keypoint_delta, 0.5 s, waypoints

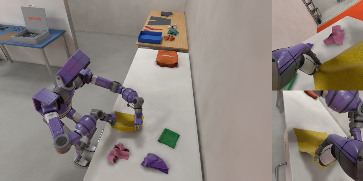R -187 1081 820, 2 100 -2, 82 0 57, 0, tips 14 44 122, 21 53 126, 4 52 125, -13 47 122. L 24 1084 780, 0 100 -9, -5 9 99, 0, tips 12 -48 121, 21 -54 126, 3 -54 125, -12 -48 122. Base. Camera 1956, 1 66 75, 100 -2 0

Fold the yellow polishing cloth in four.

R506481552496498480496500480t505528485i498478490m501490495r500500500 L512482549496499478496495478t507475486i498523489m502511495r500501500
